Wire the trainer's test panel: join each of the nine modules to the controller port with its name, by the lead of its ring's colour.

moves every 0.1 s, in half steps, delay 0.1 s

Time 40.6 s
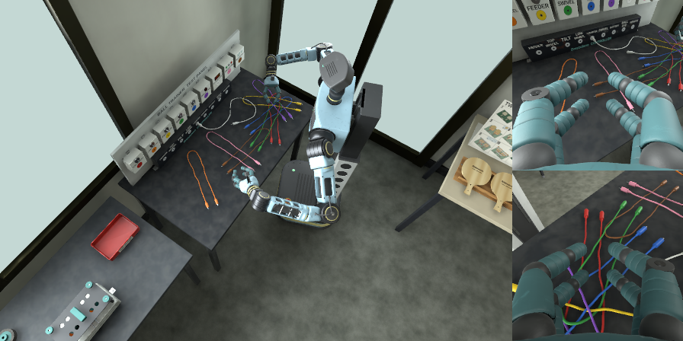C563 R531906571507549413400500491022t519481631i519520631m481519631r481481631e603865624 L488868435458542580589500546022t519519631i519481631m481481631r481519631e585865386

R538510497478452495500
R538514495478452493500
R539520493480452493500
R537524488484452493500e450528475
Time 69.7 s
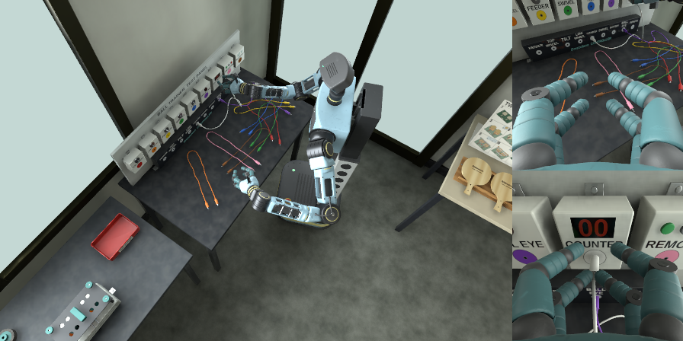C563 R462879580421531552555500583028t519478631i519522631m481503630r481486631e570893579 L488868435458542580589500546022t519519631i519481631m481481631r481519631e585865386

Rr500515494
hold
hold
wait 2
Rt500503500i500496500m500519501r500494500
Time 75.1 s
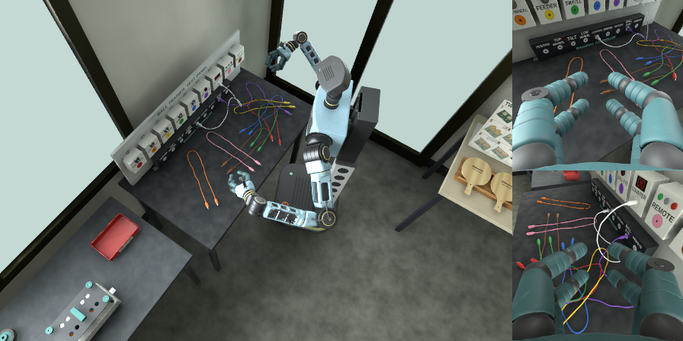C563 R525868598428542445439500579022t519481631i519519631m481519631r481481631e611890589 L482868427458542580589500546022t519519631i519481631m481481631r481519631e578865377

B505514499
B501502495
B500498488
B501499478
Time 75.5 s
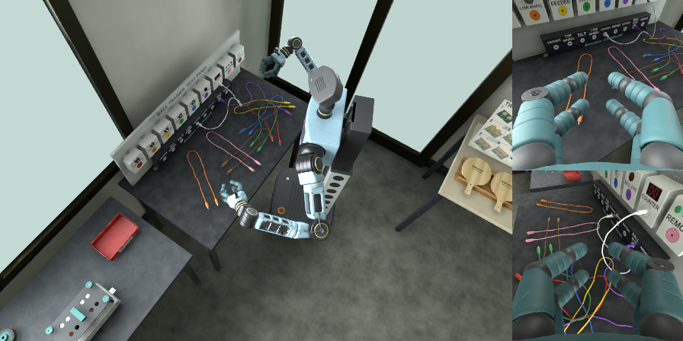C563 R520868590428543445440500580022t519481631i519519631m481519631r481481631e607890581 L476868419459542581589500546022t519519631i519481631m481481631r481519631e573865370

B502500468
B503501460
B503501452
B503501444
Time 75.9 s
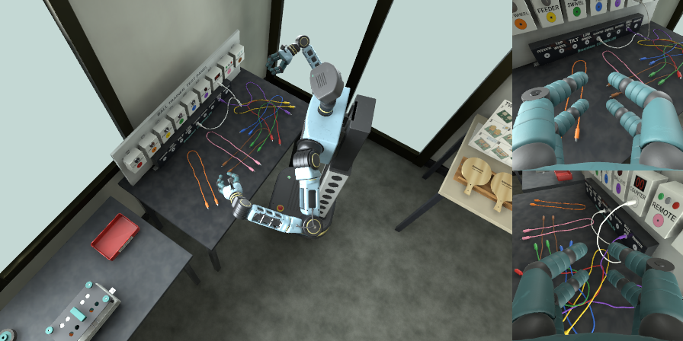C563 R528868597423542452447500585022t519481631i519519631m481519631r481481631e614890581 L470868430465542584592500538022t519519631i519481631m481481631r481519631e563865373

B504500437
B504500431
B505500426
B505501421
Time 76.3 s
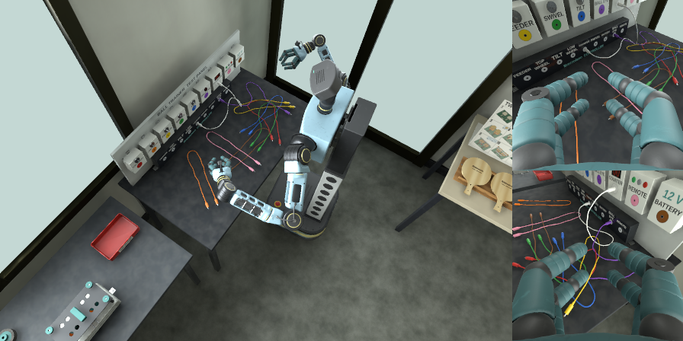C563 R548868607416542466462500593022t519481631i519519631m481519631r481481631e629890576 L461868453481542589598500521022t519519631i519481631m481481631r481519631e542865380

B505501418
B505500416
B505500416
B505500416
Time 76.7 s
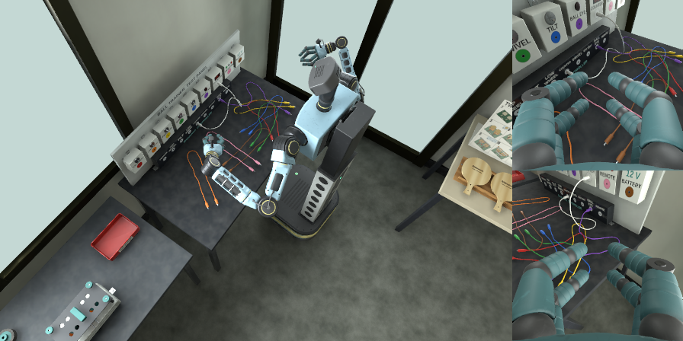C563 R576868615410542487485500599022t519481631i519519631m481519631r481481631e648890565 L456868486502542591600500497022t519519631i519481631m481481631r481519631e516865396

B505501416
B505501418
B505501422
B504500426
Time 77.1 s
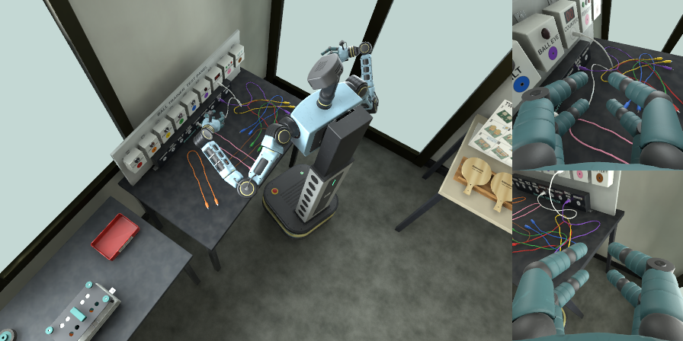C563 R606868616410542509510500600022t519481631i519519631m481519631r481481631e663890550 L458868520524542587596500473022t519519631i519481631m481481631r481519631e495865418

B504500431
B504500437
B504500444
B503500452
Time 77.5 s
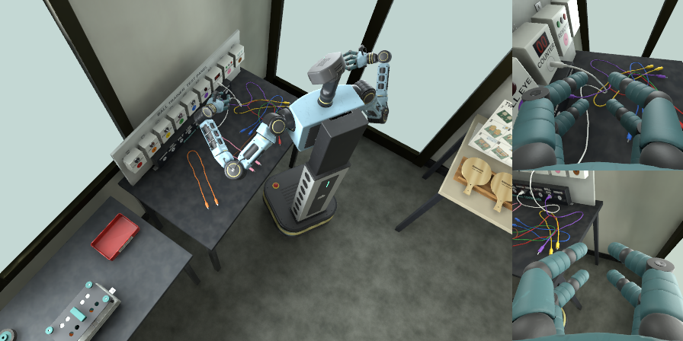C563 R631868611413542527530500595022t519481631i519519631m481519631r481481631e674890535 L466868547541542581589500454022t519519631i519481631m481481631r481519631e482865440

B502501460
B502501469
B501500477
B501500487
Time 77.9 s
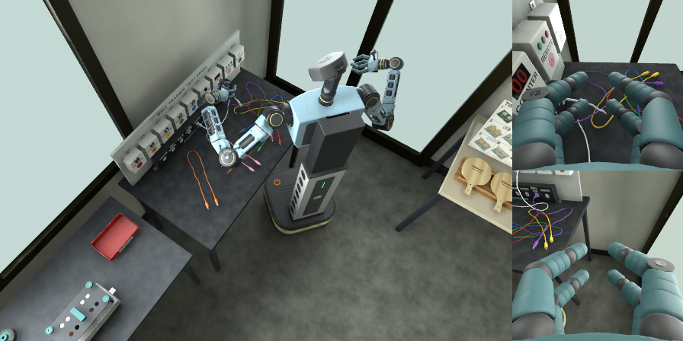C563 R645868606417542537541500591022t519481631i519519631m481519631r481481631e678890525 L474868562551542575583500444022t519519631i519481631m481481631r481519631e476865454

hold
hold
hold
hold
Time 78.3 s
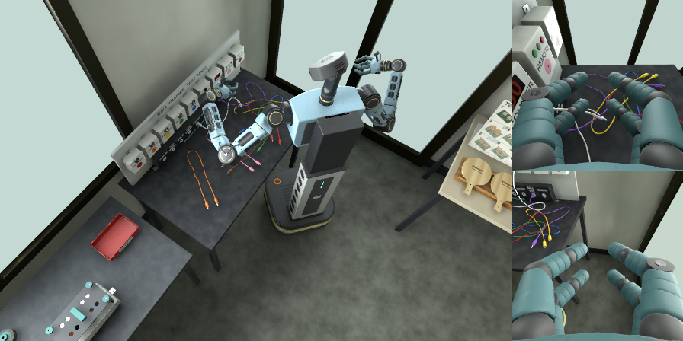C563 R648868605418542539543500590022t519481631i519519631m481519631r481481631e679890524 L475868565553542574581500442022t519519631i519481631m481481631r481519631e475865457

hold
L526498504
L553500510
L589500516
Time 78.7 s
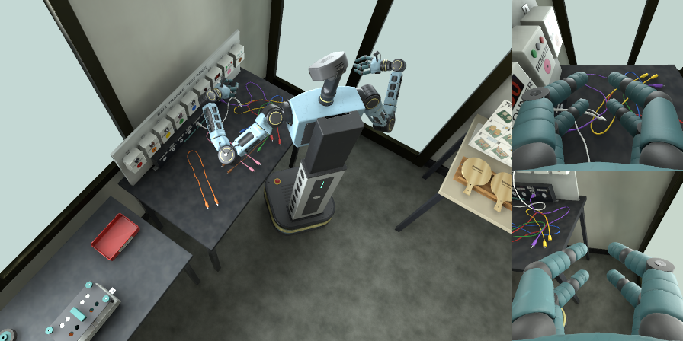C563 R647868605418542539543500590022t519481631i519519631m481519631r481481631e679890524 L477868565553542574581500442022t519519631i519481631m481481631r481519631e475865457

L615502522
L633508525e499490492
L639518525500502500500e490482497
L631528523502514498500e479480513
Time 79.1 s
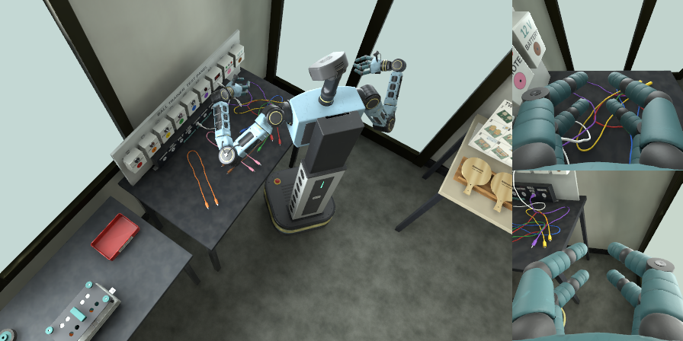C563 R647868605418542539543500590022t519481631i519519631m481519631r481481631e679890524 L493869569552543574582500442022t519519631i519481631m481481631r481519631e476865456

L615538520502526498500e468480532
L595544516502538496500e461482549
L575546513502546496500e456482561
L561546512502550496500
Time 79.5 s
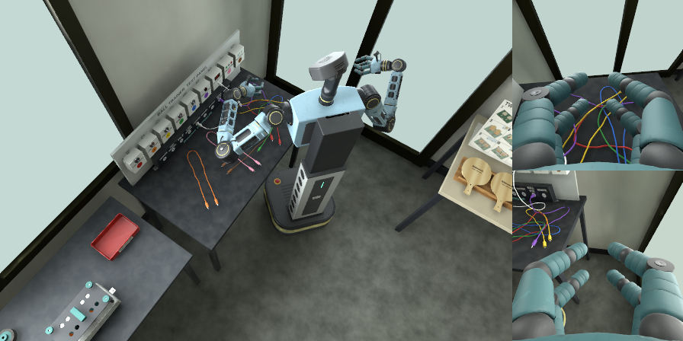C563 R648868605418542539543500590022t519481631i519519631m481519631r481481631e679890524 L511874572562541567573500432022t519519631i519481631m481481631r481519631e472862459

L549546509502552496500
L541544509502552496500
L536544508502552498500
L532542508502552498500
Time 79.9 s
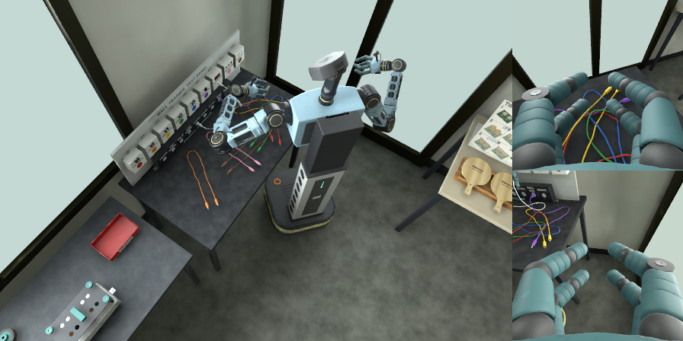C563 R647868605418542539543500590022t519481631i519519631m481519631r481481631e679890523 L520882574579539548552499415022t519519631i519481631m481481631r481519631e465859470

L532540508502552498500
L534540506502552496500
L538538509502552496500
L540538509500552496500
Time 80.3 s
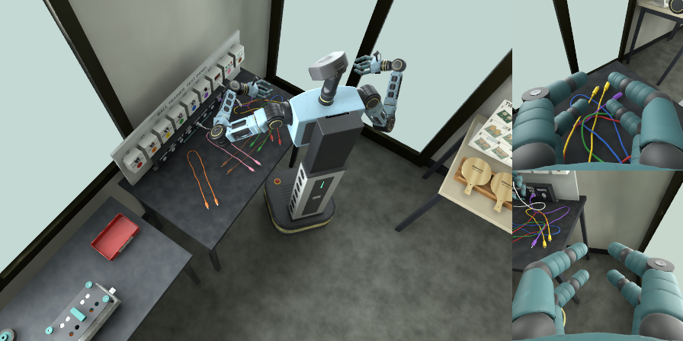C563 R647868605418542539543500590022t519481631i519519631m481519631r481481631e679890524 L525888575589537525527500404022t519519631i519481631m481481631r481519631e464864484

L540538509500554498500
L540538509500554498500
L540540509500552498500
L540540509500552498500
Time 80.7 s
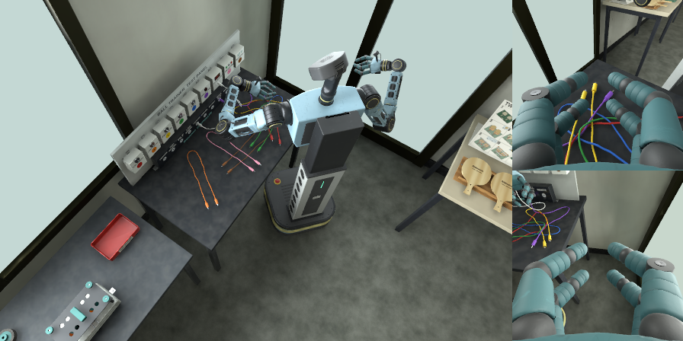C563 R647868605418542539543500590022t519481631i519519631m481519631r481481631e679890523 L531894576594535499499500400022t519519631i519481631m481481631r481519631e470874498

L540542509500552498500
L542544507500552498500
L544548505500552498500
L544552503498550498500
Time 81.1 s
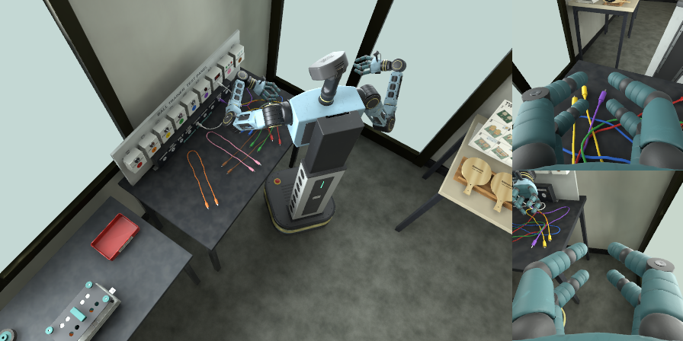C563 R648868605418542539543500590022t519481631i519519631m481519631r481481631e679890523 L537901577591533473472500404022t519519631i519481631m481481631r481519631e478879514

L544554499498548498500
L542556495498542498500e557494574
L539554489500534498500e544490559
L525540490500522500500
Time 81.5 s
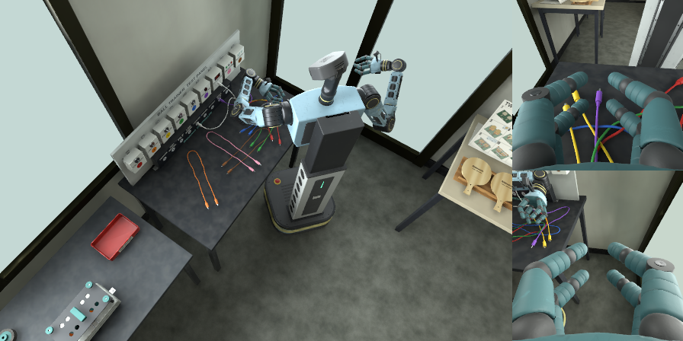C563 R648868605418542539543500590022t519481631i519519631m481519631r481481631e679890523 L543909577582531451449500414022t519519631i519481631m481481631r481519631e488880527

hold
hold
hold
L500500498
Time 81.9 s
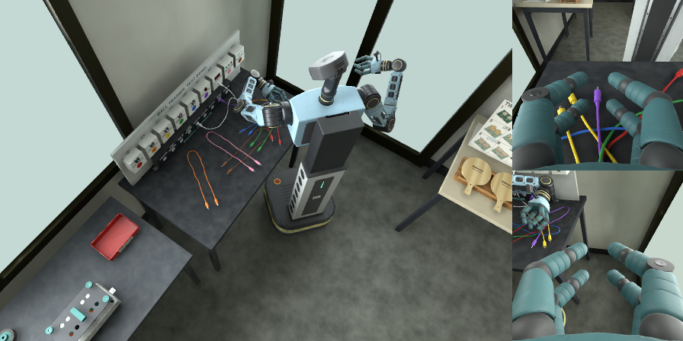C563 R648868605418542539543500590022t519481631i519519631m481519631r481481631e679890523 L545913576578531445443500418022t519519631i519481631m481481631r481519631e492879532

hold
hold
hold
L498500498
L496500498
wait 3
L509512493i500501500m500501500r500499500
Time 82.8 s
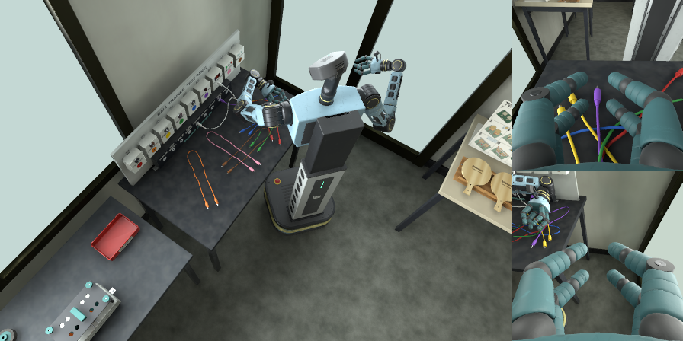C563 R648868605418542539543500590022t519481631i519519631m481519631r481481631e679890523 L545914576578531445443500418022t519519631i519481631m481481631r481519631e492879532

L517526487t500495498i500509497m500509497r500491497
L523538482t500498500i500502500m500502500r500498500
L525542480t500493498i500510496m500510496r500490496
L523540482502498500500t500502501i500498501m500498501r500501501
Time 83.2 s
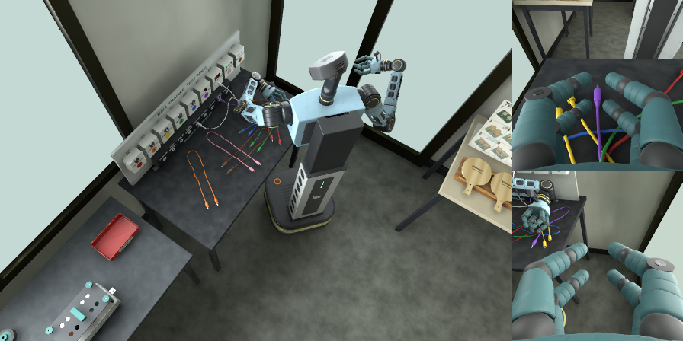C563 R648868605418542539543500590022t519481631i519519631m481519631r481481631e679890523 L548917574578531445443500418015t519516630i519486630m481486630r481514630e493880531

L519536483t500501501i500497501m500497501r500503501
L515530487
L511524489
L507516492
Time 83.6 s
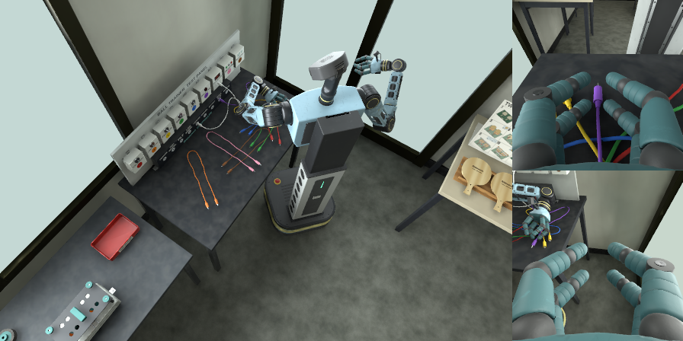C563 R648868605418542539543500590022t519481631i519519631m481519631r481481631e679890523 L551923572578531446443500418016t519517631i519484631m481484631r481516631e494882530

hold
hold
hold
hold
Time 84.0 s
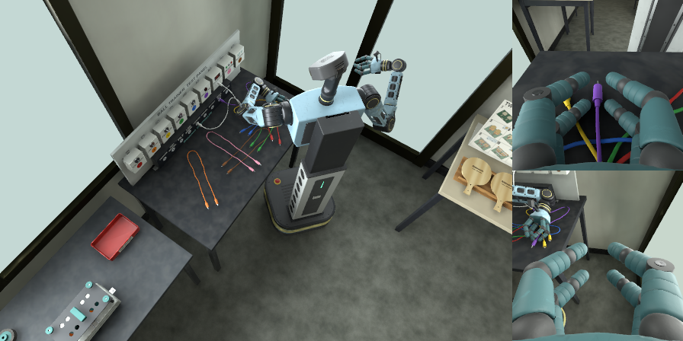C563 R648868605418542539543500590022t519481631i519519631m481519631r481481631e679890523 L551925571578531446444500417017t519517631i519484631m481484631r481516631e495883529

Lt500497500i500502500m500501500r500498500
Lt500495500i500504500m500504500r500496500
Lt500495500i500504500r500496500
Lt500495500i500504500m500504500r500496500
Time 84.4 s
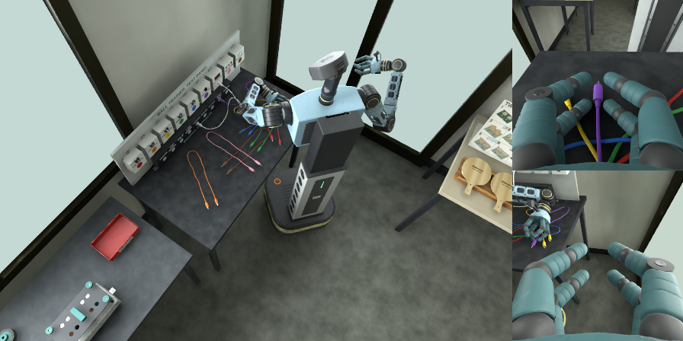C563 R648868605418542539543500590022t519481631i519519631m481519631r481481631e679890523 L551925571578531446444500417011t519513631i519486631m481486631r481514631e495883529

Lt500495500i500504500m500504500r500496500
Lt500495500i500504500m500504500r500496500
Lt500495500i500504500m500505500r500496500
Lt500495500i500504500m500502500r500500501
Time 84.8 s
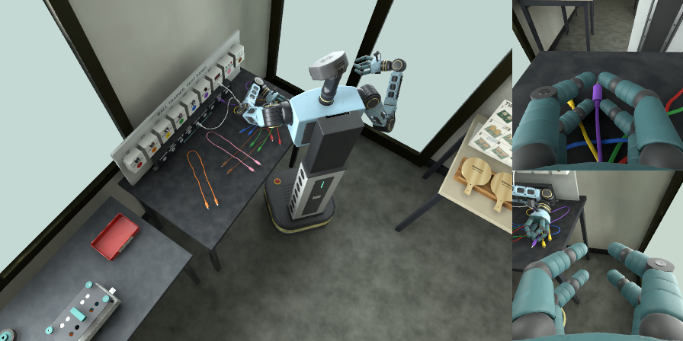C563 R648868605418542539543500590022t519481631i519519631m481519631r481481631e679890523 L551925571578531446443500417001t519507631i519490631m481489631r481511631e495883529

Lt500495500i500504500m500499500r500501500
Lt500494500i500505500m500499500
Lt500495499i500506499r500500499
Lt500496499i500507499
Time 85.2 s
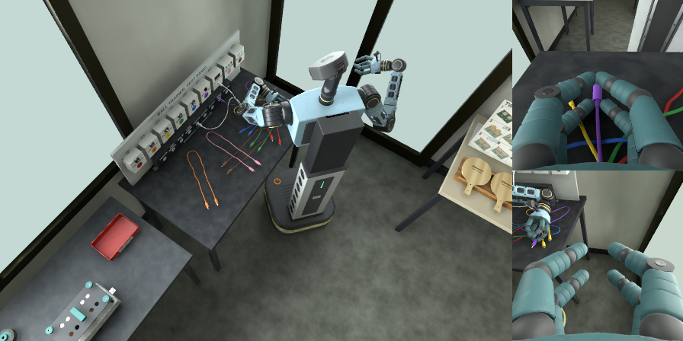C563 R648868605418542539543500590022t519481631i519519631m481519631r481481631e679890523 L551925571578531446443500417000t519504632i519491632m481489632r481511631e495883529

Li500508499
Lt500495497i500506497m500504498r500497499
Lt500488494i500516492m500514494r500487495
Lt500481489i500527483m500525487r500476488
Lt500475484i500536474m500532479r500468479
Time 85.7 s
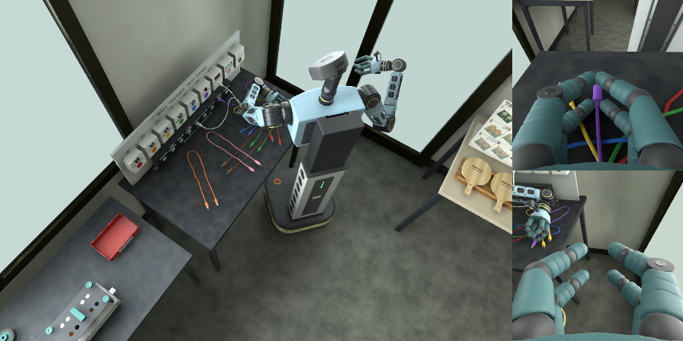C563 R648868605418542539543500590022t519481631i519519631m481519631r481481631e679890523 L551925571578531446444500417000t519503632i519492633m481490631r481510631e495883529

Lt500475484m500532479
hold
Lm500531479
hold
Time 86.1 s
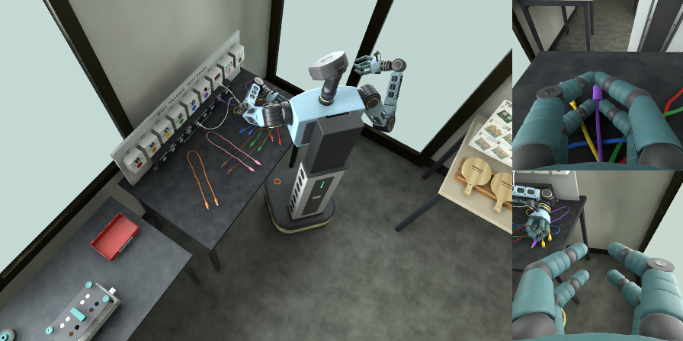C563 R648868605418542539543500590022t519481631i519519631m481519631r481481631e679890523 L551925571578531446443500417000t519502631i519493632m481492630r481508630e495883529

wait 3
L498490498
L498478498
L498464498
L500456498
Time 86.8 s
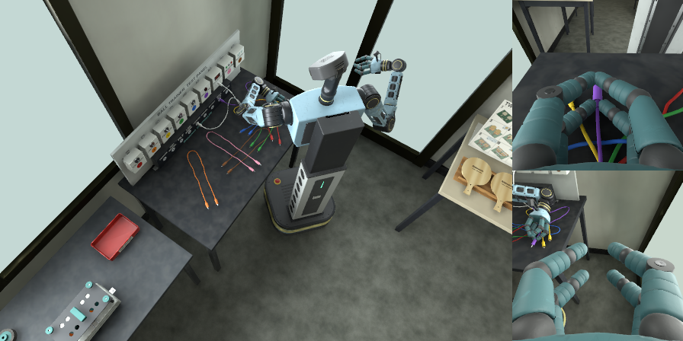C563 R648868605418542539543500590022t519481631i519519631m481519631r481481631e679890523 L551923571578531446443500417000t519502631i519493632m481492630r481508630e494883529

L500464498
L500476498
hold
hold
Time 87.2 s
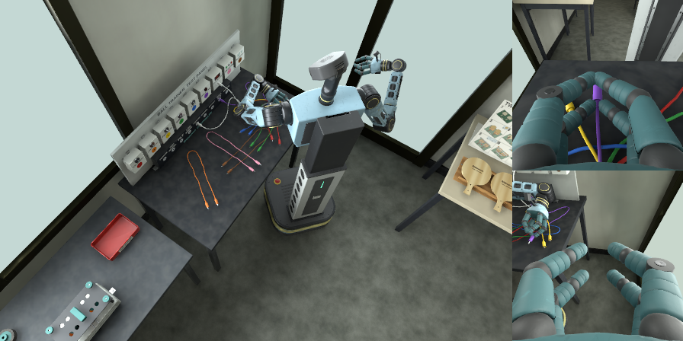C563 R648868605418542539543500590022t519481631i519519631m481519631r481481631e679890523 L551918571578532446444500417000t519502631i519493632m481492630r481508630e492882528

hold
hold
hold
hold
L498476502500498500500
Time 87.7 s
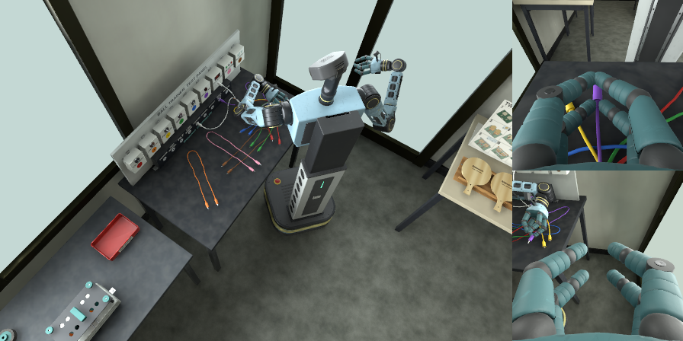C563 R648868605418542539543500590022t519481631i519519631m481519631r481481631e679890523 L551918571578531446444500417000t519502631i519493632m481492630r481508630e492882528

L494454506500494500500
L489440515502482502500
L485438521504468504500e454486469
L482444527504456506500e447486456
